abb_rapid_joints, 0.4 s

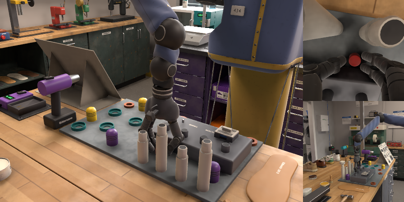R joints 107 12 -127 94 -56 14 -105, 791 -2 918, 0 -1 -100, 9 -100 1, 34, tips 0 -29 176, 15 28 178, -15 28 178. Torso joints 757. Base. Camera 1459 473 1428, -73 -56 -39, -61 79 0
MoveAbsJ [106.7,12.2,-127.1,93.6,-56.2,13.7,-105.2], vmax, fine, tool0;
g_MoveTo 33.9;
Set_thumb [0.0,-28.7,176.2];
Set_index [15.2,27.6,177.7];
Set_middle [-15.2,27.6,177.9];
Set_torso [756.6];
Set_base [0.0,0.0,0.0];

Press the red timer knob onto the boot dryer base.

g_MoveTo 20.7;
Set_thumb [0.0,-21.9,176.2];
Set_index [15.2,21.0,177.7];
Set_middle [-15.2,19.5,177.9];
